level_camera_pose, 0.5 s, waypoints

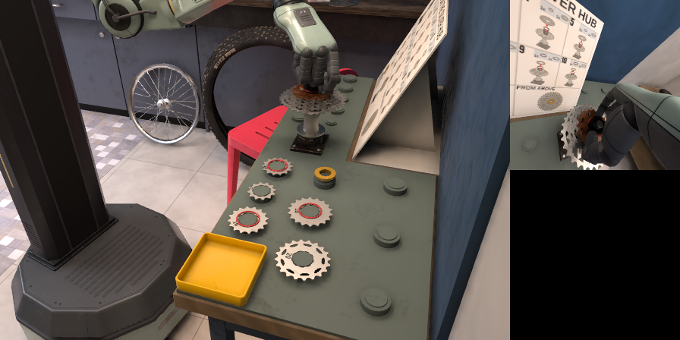R 107 403 852, 1 100 -2, 44 -2 -90, 20, tips 23 29 129, 23 83 130, 8 53 79, -14 50 71. Camera 530, -1 57 82, 100 3 0
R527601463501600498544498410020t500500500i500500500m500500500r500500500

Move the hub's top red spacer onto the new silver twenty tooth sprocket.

R527594463501600498544498410016t499502499i501497499r500501499
